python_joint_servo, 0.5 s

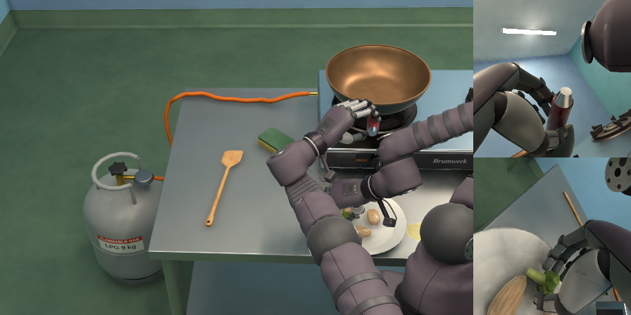R joints -47 -50 -97 140 44 -19 -151, 306 -457 27, 16 -31 -94, 97 24 8, 34, tips 15 14 140, 22 61 141, 4 64 140, -12 57 136, -27 60 121. L joints -53 97 6 46 -83 -74 51, 265 -582 239, -60 -69 -41, 23 34 -91, 22, tips 15 -25 140, 21 -62 141, 5 -62 141, -12 -56 136, -27 -59 121. Torso joints 434. Camera 155 669 1266, 26 -69 -67, -95 -31 -5
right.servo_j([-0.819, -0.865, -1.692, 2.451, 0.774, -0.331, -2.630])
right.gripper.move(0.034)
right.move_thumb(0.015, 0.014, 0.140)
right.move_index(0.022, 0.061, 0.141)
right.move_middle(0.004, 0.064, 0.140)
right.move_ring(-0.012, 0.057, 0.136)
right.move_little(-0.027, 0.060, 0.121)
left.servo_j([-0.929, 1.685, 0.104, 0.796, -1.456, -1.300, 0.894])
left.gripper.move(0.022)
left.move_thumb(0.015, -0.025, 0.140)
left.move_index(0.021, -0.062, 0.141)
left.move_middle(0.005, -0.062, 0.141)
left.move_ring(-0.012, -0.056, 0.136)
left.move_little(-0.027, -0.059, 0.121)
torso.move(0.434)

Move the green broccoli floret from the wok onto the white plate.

right.servo_j([-0.814, -0.852, -1.684, 2.451, 0.782, -0.323, -2.626])
right.gripper.move(0.037)
right.move_thumb(0.015, 0.011, 0.140)
right.move_index(0.021, 0.063, 0.141)
right.move_middle(0.004, 0.066, 0.140)
right.move_ring(-0.012, 0.060, 0.136)
right.move_little(-0.027, 0.062, 0.121)
left.servo_j([-0.919, 1.665, 0.099, 0.825, -1.458, -1.309, 0.887])
left.gripper.move(0.025)
left.move_thumb(0.015, -0.022, 0.140)
left.move_index(0.021, -0.064, 0.141)
left.move_middle(0.005, -0.064, 0.141)
left.move_ring(-0.012, -0.058, 0.136)
left.move_little(-0.027, -0.061, 0.121)
